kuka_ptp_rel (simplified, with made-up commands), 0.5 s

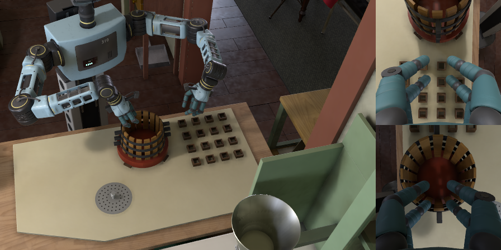R joints 87 41 -74 113 -89 79 -88, 453 -39 1076, 17 39 -90, 94 -35 2, 26, tips 18 -21 131, 19 21 131, -19 21 131, -19 -21 131. L joints 98 44 -89 73 -62 92 -169, 536 194 1076, -13 -40 -91, -94 35 -2, 26, tips 18 21 131, 19 -21 131, -19 -21 131, -19 21 131. Torso joints 717. Base. Camera 1499 -645 2455, -49 43 -76, 59 80 7

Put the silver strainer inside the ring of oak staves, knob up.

R: PTP_REL {A1 -0.24, A2 1.64, A3 -0.19, A4 -7.34, A5 2.38, A6 3.39, A7 -10.75}
R: GRIP(33.4)
R: SET_thumb({thumb_x 0.0, thumb_y -3.7, thumb_z 0.5})
R: SET_index({index_x 0.0, index_y 3.4, index_z 0.0})
R: SET_middle({middle_x 0.0, middle_y 3.9, middle_z 0.0})
R: SET_ring({ring_x 0.0, ring_y -3.9, ring_z 0.1})
L: PTP_REL {A1 0.01, A2 0.64, A3 0.06, A4 0.17, A5 -0.04, A6 0.29, A7 -0.38}
L: GRIP(26.2)
